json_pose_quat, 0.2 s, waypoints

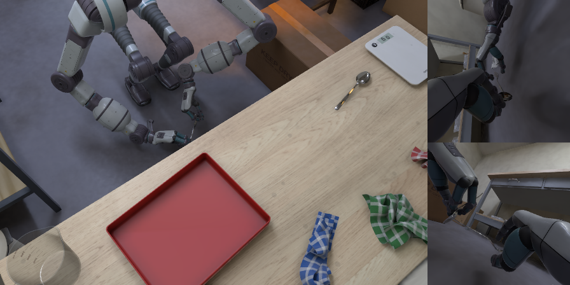R 521 -83 91, 55 57 -61, 54 31 78, 38, tips 22 29 153, 30 87 154, 6 88 154. L 442 59 132, 61 31 -73, -45 89 1, 0, tips 15 -49 150, 31 -56 153, 6 -64 155. Base. Camera 1401 -523 1790, -41 29 -87, 58 82 0
{"right": {"position": [0.521, -0.083, 0.091], "rotation": [0.129, 0.406, 0.800, 0.422], "gripper": 0.038, "thumb": [0.022, 0.029, 0.153], "index": [0.030, 0.087, 0.154], "middle": [0.006, 0.088, 0.154]}, "left": {"position": [0.442, 0.059, 0.132], "rotation": [0.355, -0.215, 0.905, 0.088], "gripper": 0.000, "thumb": [0.015, -0.049, 0.150], "index": [0.031, -0.056, 0.153], "middle": [0.006, -0.064, 0.155]}, "base": [0.000, 0.000, 0.000]}

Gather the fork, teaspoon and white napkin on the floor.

{"right": {"rotation": [0.128, 0.406, 0.801, 0.421], "gripper": 0.033, "thumb": [0.021, 0.031, 0.153], "index": [0.030, 0.085, 0.154], "middle": [0.006, 0.085, 0.154]}, "left": {"position": [0.445, 0.061, 0.129], "rotation": [0.302, -0.232, 0.923, 0.063], "thumb": [0.016, -0.052, 0.150], "index": [0.032, -0.059, 0.153], "middle": [0.006, -0.062, 0.154]}}
